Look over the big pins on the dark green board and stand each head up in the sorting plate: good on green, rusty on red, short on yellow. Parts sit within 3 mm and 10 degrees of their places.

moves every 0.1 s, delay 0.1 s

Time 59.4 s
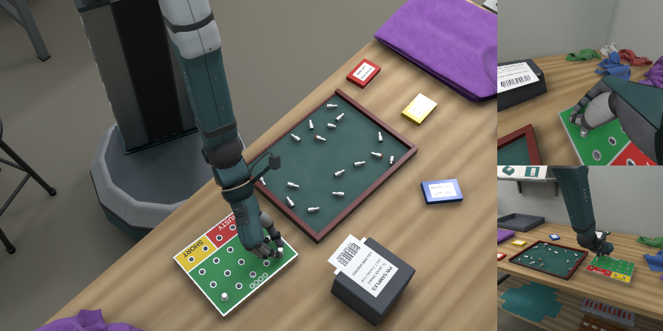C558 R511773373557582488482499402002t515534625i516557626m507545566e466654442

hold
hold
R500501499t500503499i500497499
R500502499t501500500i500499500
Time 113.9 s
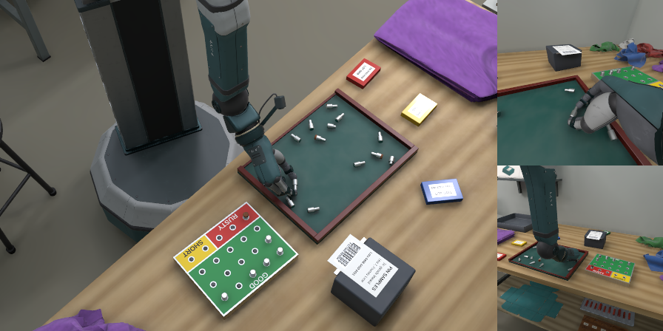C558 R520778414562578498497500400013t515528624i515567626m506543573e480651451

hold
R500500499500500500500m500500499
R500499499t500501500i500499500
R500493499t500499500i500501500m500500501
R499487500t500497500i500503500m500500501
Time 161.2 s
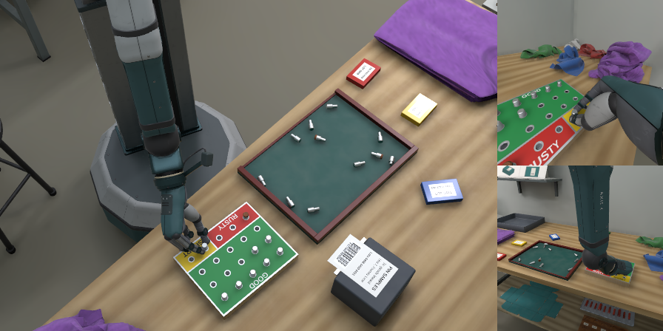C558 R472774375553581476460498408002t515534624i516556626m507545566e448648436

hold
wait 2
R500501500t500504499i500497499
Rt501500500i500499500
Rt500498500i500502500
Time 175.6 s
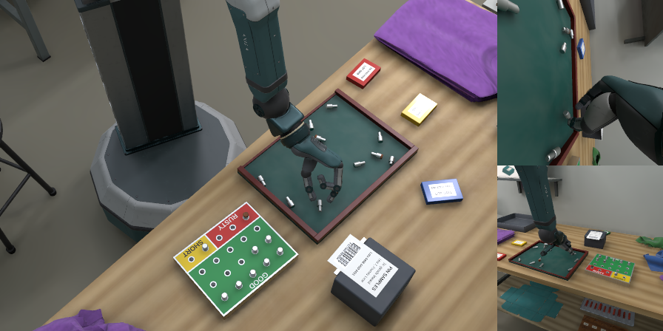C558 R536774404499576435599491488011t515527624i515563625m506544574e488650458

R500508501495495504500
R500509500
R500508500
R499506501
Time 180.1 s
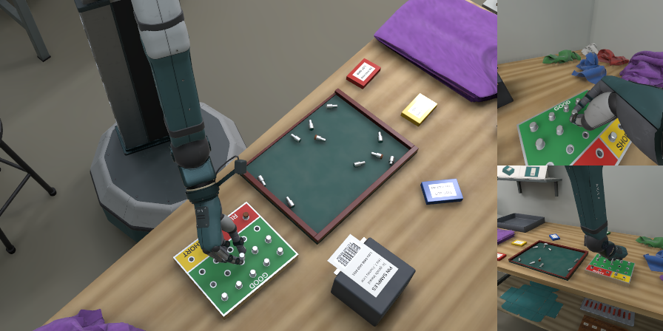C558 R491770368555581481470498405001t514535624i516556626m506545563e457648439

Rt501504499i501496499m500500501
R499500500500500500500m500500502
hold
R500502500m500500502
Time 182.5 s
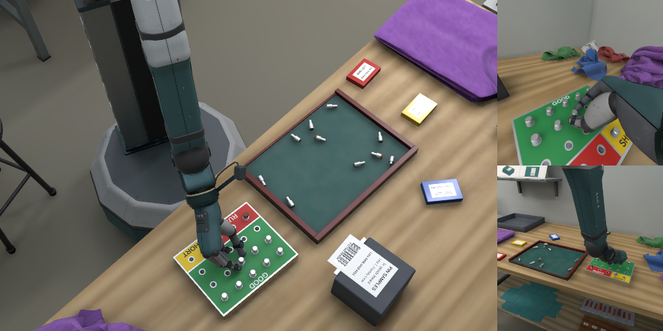C558 R491774368555582481470498405007t515531624i516560626m506545566e456653438

R499499500t499493500i499507499m500500502
R500492500t499487500i499511499
R503484501499498501500t500488500m500501503
R518480508496489508500t501496500m500500502
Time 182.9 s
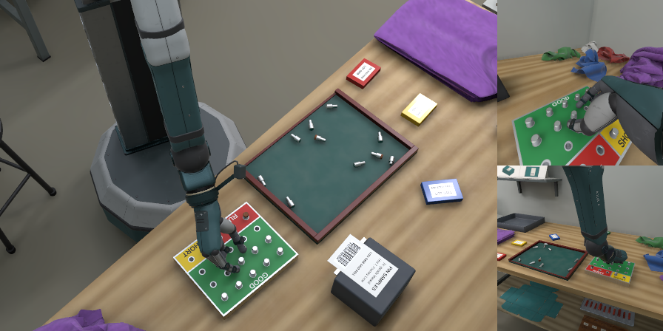C558 R491773368555582481470498405021t514521624i515570625m506545568e456652438

R534482517491479516500t501501500m500499505
R548486525487471521500t500503500
R553492530485467524500m500499504
R554496534484466525500i500499500
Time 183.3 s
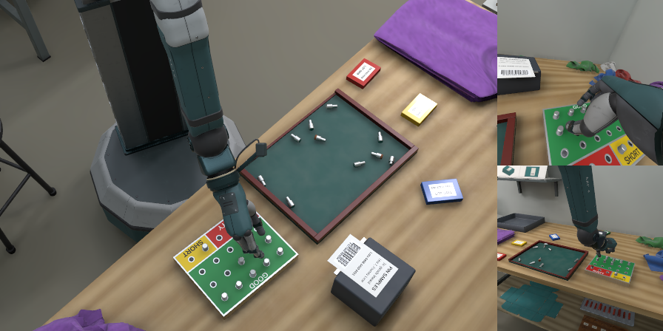C558 R504766375540590484503481402024t515520624i515573625m506544573e463645441

R554497537482466524500
R552499540481466523500
R550501542480466523500
R548502544479466522500
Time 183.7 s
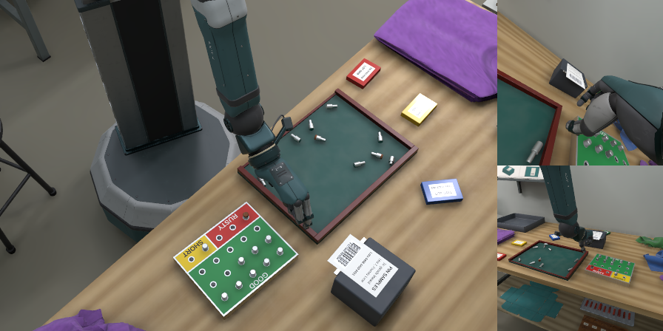C558 R524766389517595474556469423023t515521624i515573625m506543574e475643449

R546504546478467521500
R543505548476467520500
R540507550475467520500
R538509551474468519500
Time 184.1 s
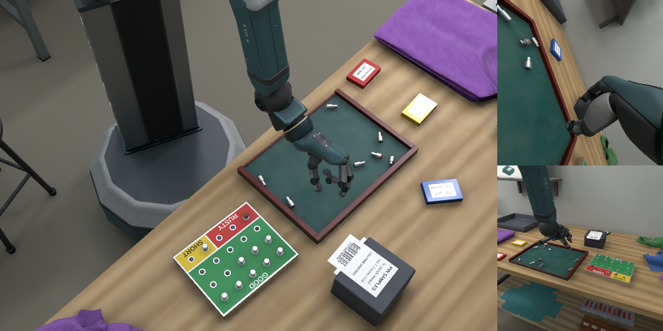C558 R541767407507586449591474469023t515521624i515573625m506543574e487644458

R535512551474469517500
R530515547475472515500
R524517540478476512500
R515515526486485507500
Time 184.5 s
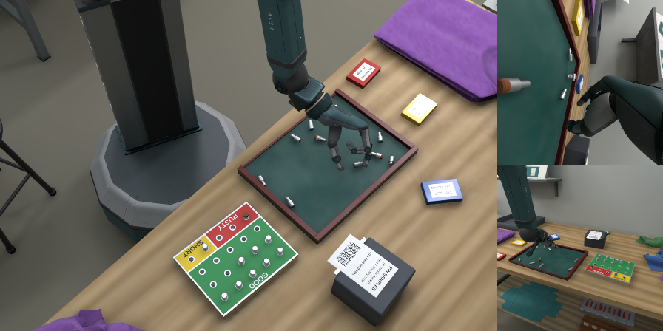C558 R555771425516565426599494516023t515521624i515573625m506543574e497650469

R506511512
hold
hold
hold
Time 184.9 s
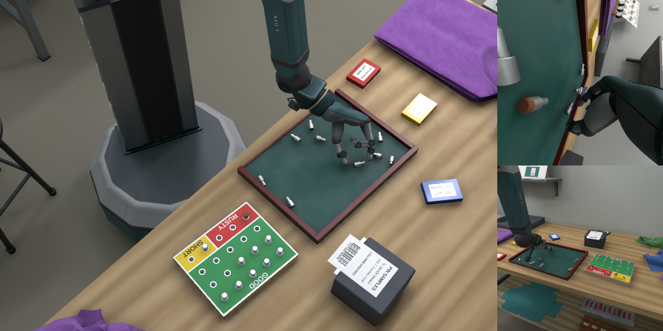C558 R557775429520559422597500525023t515521624i515573625m506543574e500655473

hold
R501505500
R501509500
R501510500
R500507500
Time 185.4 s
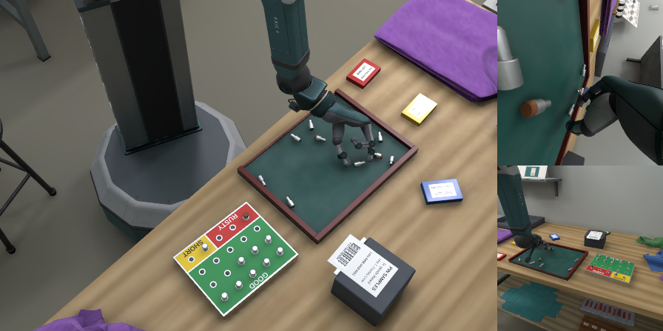C558 R558777429520560422597500525023t515521624i515573625m506543574e500657473

R500504500
hold
hold
hold
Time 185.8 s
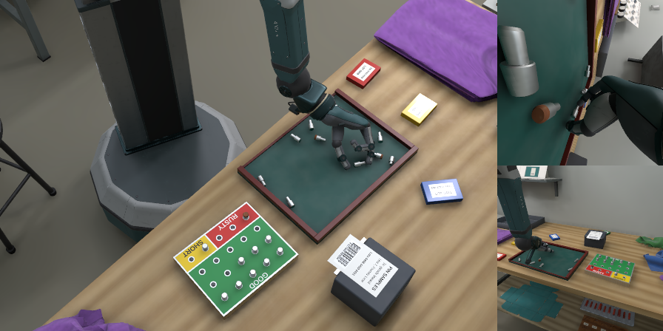C558 R558779429520560422597500525022t515521624i515573625m506543574e500659473

Rt500504500i500496500
hold
Rt500504500i500496500
Rt500504500i500496500
Ri500496500
Rt500504500i500496500
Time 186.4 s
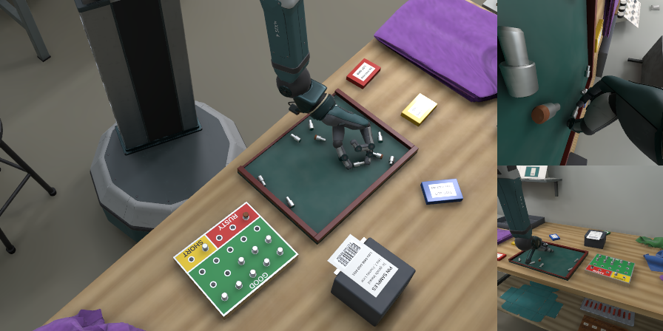C558 R558779429520560422597500525016t515525624i515568625m507543574e500659473

Rt500501500i500501500
Ri500499500m500500499
R500500499505502501500
R501498498514507503500i500497500
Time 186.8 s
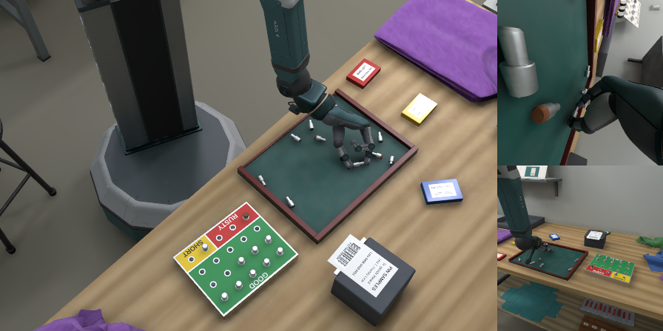C558 R558779429520560422597500525014t515527624i515567625m507543574e500659473

R503497497524513504500m500500499
R504496496532520504500t501501500
R504496495536527502500
R503497495535531499500
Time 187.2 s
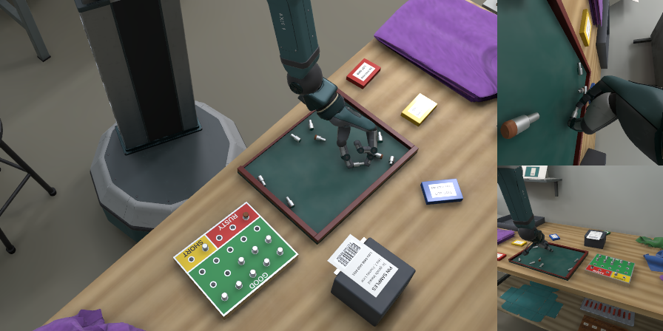C558 R558778429506581441600499508014t514526624i515566626m507543573e500652472

R502498495531534495500
R500499495528536491500
R499500494526538488500
R498500495523538486500
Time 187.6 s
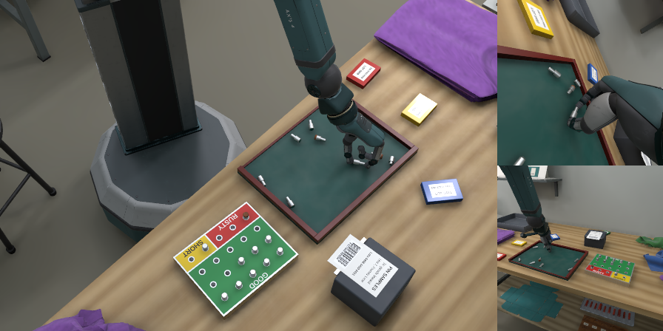C558 R559778429494599484592499462014t515526624i515566626m507543573e498649470

R497501496521537482500
R495501496519537479500
R494502497517535476500
R494503499515533472500
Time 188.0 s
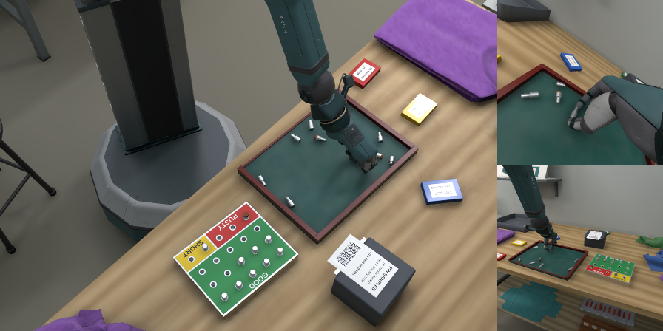C558 R559778428513599511565499424014t515526624i515566626m507543572e496650467

R493503500512528472500
R494504500508521475500
R496503500504512483500
R498502500502505492500
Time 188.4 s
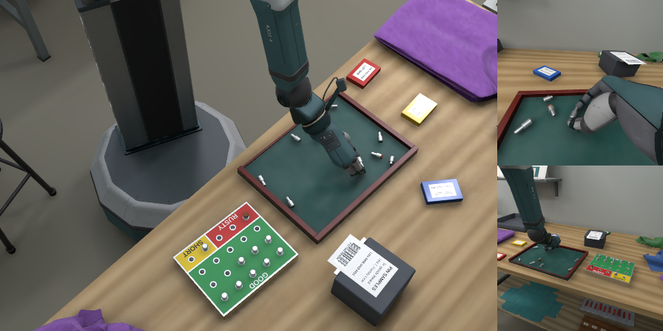C558 R558778428557581514524500403014t516526624i515566626m507543572e495655466

R500501500
hold
hold
R500500500t500501500i500499500
R500498500t499500500i500499500
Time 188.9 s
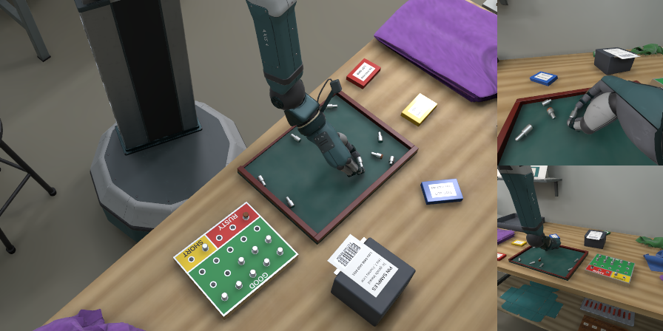C558 R558778428563576513519500402014t516526625i515566626m507543572e495656466

R500493500t500498500i500502500
R500488500t500496500i500504500
R500490500t500494500i500508500
Rt500496500i500506500m500500501
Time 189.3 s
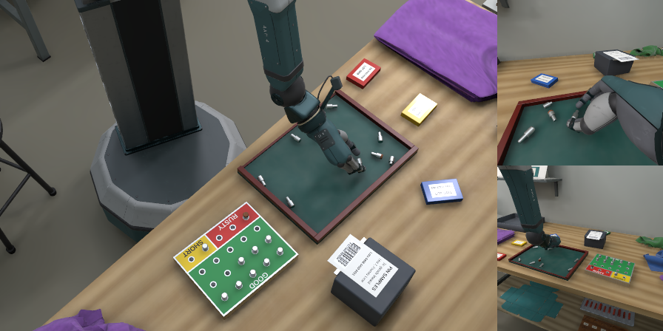C558 R558775428563576513519500402018t515523625i515569626m507543573e495654466

R500499500500500500500
hold
R500499500499499500500t500507500i500493500m500500501
R500499500496496503500
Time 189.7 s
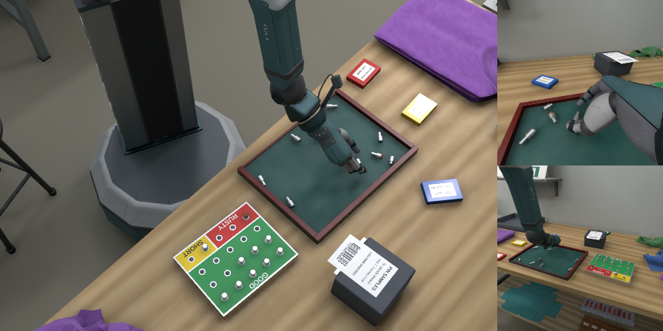C558 R558774428563576513519500402023t515521625i515573626m507543573e495653466

R501497501491491506500i500493500
R503496502483483512500i500497499
R504495503475476517500t500502499i500497499m500500499
R504496504470471521500i500497499m499500500
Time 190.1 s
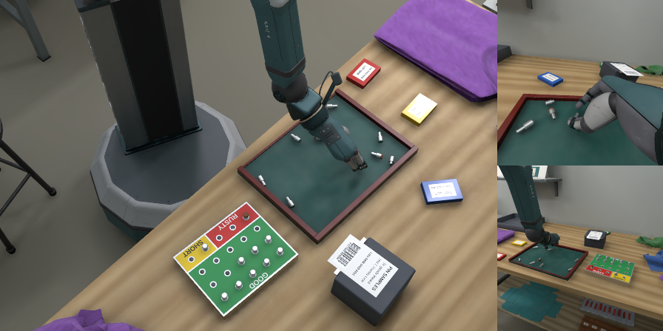C558 R558774428552585508537487408012t515527625i516565625m507543574e495651466

R504497505468469523500m500500499
R504498506467468523500
R504499507466468522500
R502501507466468522500
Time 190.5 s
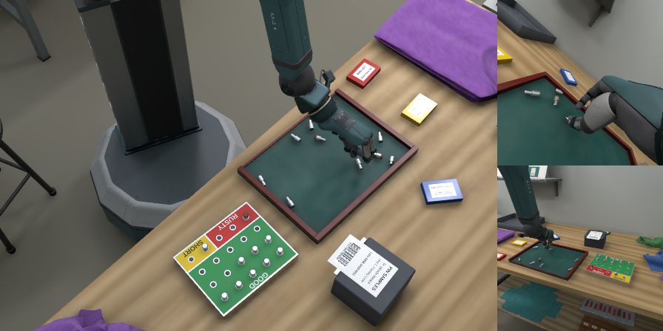C558 R558773429527595487573471438010t515529624i516563625m506543573e497648468

R502503507465468522500m500500499
R501504507465468522500
R500505507466470521500
R500505505472476516500
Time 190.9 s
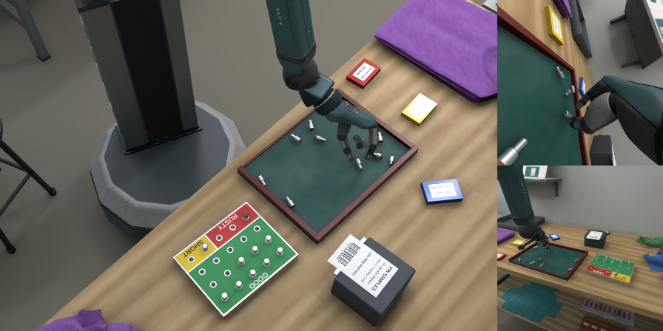C558 R558774430512583445599484498010t515529624i516563625m507543572e499649472

R499506503480483512500
R499507501490491506500
R500508501
R500508500
